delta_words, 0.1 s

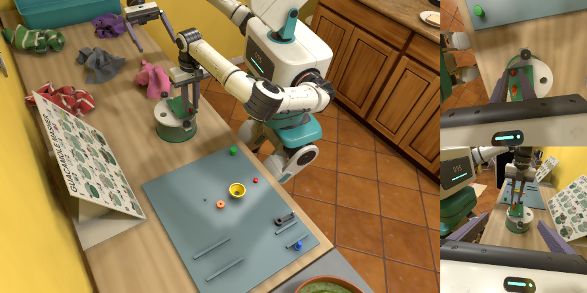R -199 651 1073, 49 43 -76, -84 0 -54, 128. L -62 756 847, 0 100 0, -86 1 -52, 26. Base. Camera 893, 4 75 66, 100 -6 0

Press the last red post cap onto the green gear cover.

R right 0 L right 18 up 29 near 17 tipaway 0 B500500500
